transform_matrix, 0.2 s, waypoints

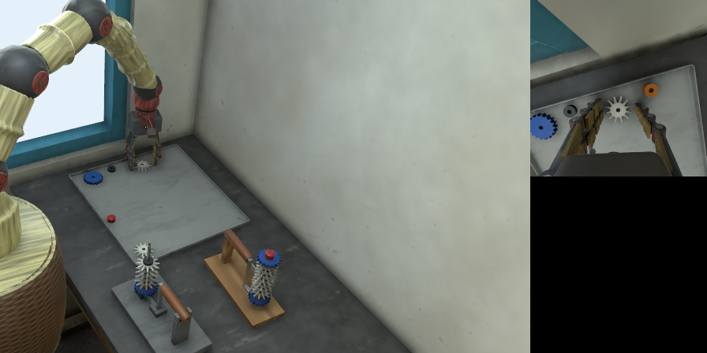R 594 334 24, 0 0 -100, 98 -19 0, 63. Base. Camera -174 -1085 1295, 53 58 -62, 81 -56 17
matrix: 0.190 0.982 -0.002 0.594 0.982 -0.190 -0.005 0.334 -0.005 -0.001 -1.000 0.024; gripper: 0.063
base: 0.000 0.000 0.000

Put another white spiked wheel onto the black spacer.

matrix: 0.190 0.982 -0.004 0.594 0.982 -0.190 -0.005 0.334 -0.006 -0.003 -1.000 0.023; gripper: 0.024
